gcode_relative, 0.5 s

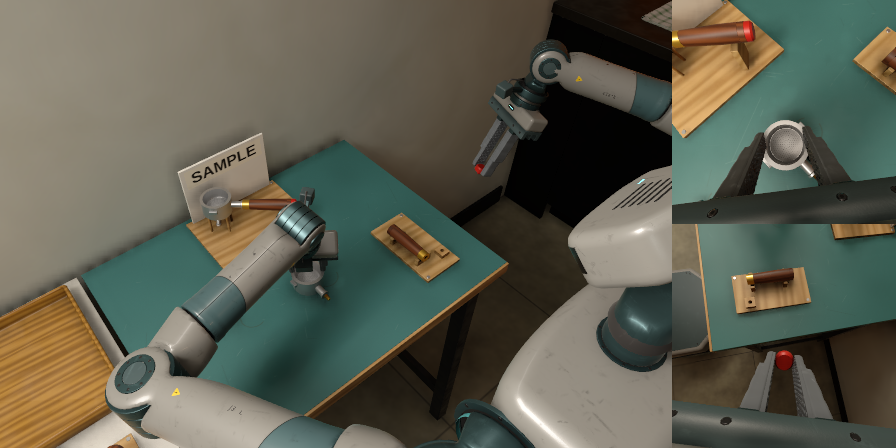R 534 -414 155, 15 33 -93, 94 -33 3, 25. L 628 15 57, 34 -26 -90, -60 -80 0, 54. Base. Camera -2 429 971, 54 -43 -72, -63 -77 -2

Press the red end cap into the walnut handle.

T1 G91 G1 X0.1 Y0.1 Z0.0 A0.0 B0.0 C0.0 S15.6
T2 G91 G1 X-20.9 Y-38.9 Z46.6 A-0.4 B-0.6 C6.5 S53.9
